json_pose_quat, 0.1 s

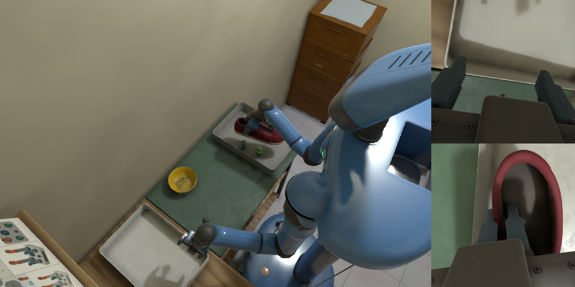R 503 -264 170, 32 15 -94, 22 -97 -8, 14. L 402 402 161, 29 17 -94, 95 5 31, 93. Base. Camera 103 633 1497, 31 -46 -83, -84 -54 -1
{"right": {"position": [0.503, -0.264, 0.170], "rotation": [0.060, -0.979, -0.100, -0.168], "gripper": 0.014}, "left": {"position": [0.402, 0.402, 0.161], "rotation": [0.050, 0.669, 0.722, 0.165], "gripper": 0.093}, "base": [0.000, 0.000, 0.000]}

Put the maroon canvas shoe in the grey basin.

{"right": {"position": [0.516, -0.313, 0.167], "rotation": [0.042, -0.984, -0.024, -0.171], "gripper": 0.000}}
